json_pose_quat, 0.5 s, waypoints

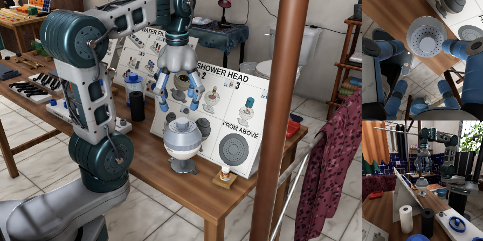R 427 -232 1031, -1 0 -100, -50 -87 0, 88, tips 0 -53 158, 55 0 158, 0 55 158, -55 0 158. Base. Camera -383 -409 1446, 84 18 -51, 20 -98 -2
{"arm": {"position": [0.427, -0.232, 1.031], "rotation": [0.001, -0.966, 0.257, 0.003], "gripper": 0.088, "thumb": [0.000, -0.053, 0.158], "index": [0.055, 0.000, 0.158], "middle": [0.000, 0.055, 0.158], "ring": [-0.055, 0.000, 0.158]}, "base": [0.000, 0.000, 0.000]}

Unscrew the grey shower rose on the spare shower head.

{"arm": {"position": [0.444, -0.240, 0.992], "rotation": [0.002, -0.716, 0.698, -0.001], "gripper": 0.085, "thumb": [0.000, -0.052, 0.158], "index": [0.052, 0.000, 0.158], "middle": [0.000, 0.052, 0.158], "ring": [-0.052, 0.000, 0.158]}}
